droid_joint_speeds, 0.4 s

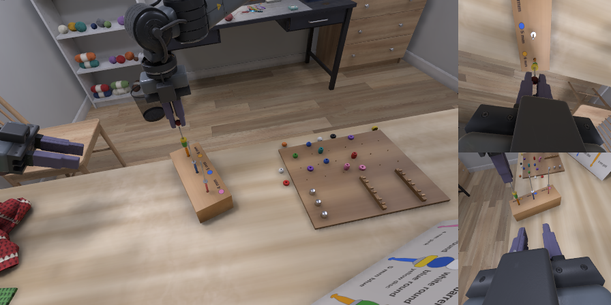R joints 2 68 -65 99 -20 28 10, 211 -225 191, 6 85 -52, 100 -7 0, 30. L joints -10 17 -59 110 -12 -89 69, 161 -2 178, 0 -1 -100, -7 -100 1, 13. Torso joints 786. Base. Camera 648 17 512, -70 14 -70, 29 95 -10

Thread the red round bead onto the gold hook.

[0.00, 0.00, 0.00, 0.00, 0.00, 0.00, 0.00, 0.68, 0.08, 0.01, -0.10, -0.26, 0.05, 0.23, 0.05, 1.00, 0.000, 0.000, 0.000, 0.000]
